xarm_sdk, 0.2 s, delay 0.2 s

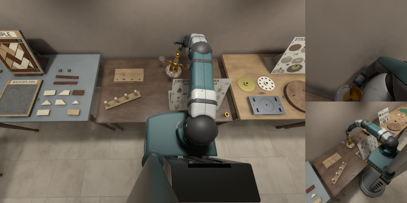R 812 -71 166, 1 13 -99, 96 -29 -3, 20, tips 16 27 124, 21 62 126, 5 62 125. Base. Head 0 69. Camera -4 173 988, 36 0 -93, 0 -100 0
arm.set_servo_cartesian([812.0, -71.3, 165.6, -178.5, -7.3, 72.8])
arm.set_gripper_position(176)
arm.move_thumb(15.7, 27.2, 124.3)
arm.move_index(21.0, 61.9, 125.8)
arm.move_middle(4.6, 62.3, 124.7)
base.move(0.0, 0.0, 0.0)
head.move(0.0, 68.7)

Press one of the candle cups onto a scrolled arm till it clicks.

arm.set_servo_cartesian([810.3, -71.4, 163.3, -178.2, -7.2, 72.7])
arm.set_gripper_position(369)
arm.move_thumb(15.7, 15.5, 123.5)
arm.move_index(20.6, 75.0, 125.0)
arm.move_middle(4.7, 76.4, 124.8)
base.move(0.2, 0.0, 0.0)
head.move(0.0, 68.6)
